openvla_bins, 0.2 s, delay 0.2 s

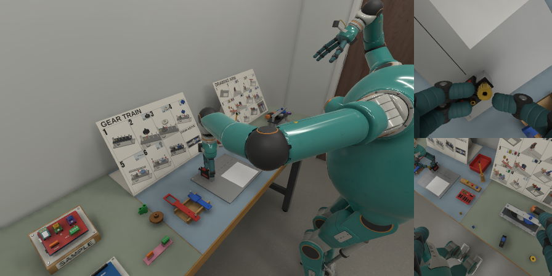R 527 -359 946, -61 70 37, 6 -43 90, 126, tips 0 -75 146, 12 74 147, -12 74 147. L 12 132 830, 3 86 51, 13 50 -85, 19, tips 0 18 130, 12 -17 131, -12 -19 131. Base. Camera 589, -2 -86 -51

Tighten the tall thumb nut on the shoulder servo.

128 128 128 128 128 128 255 128 128 128 128 128 128 128 128 128 128 128 128 128 129 129 22 128 127 128 128 129 128 128 128 128 128 128 128
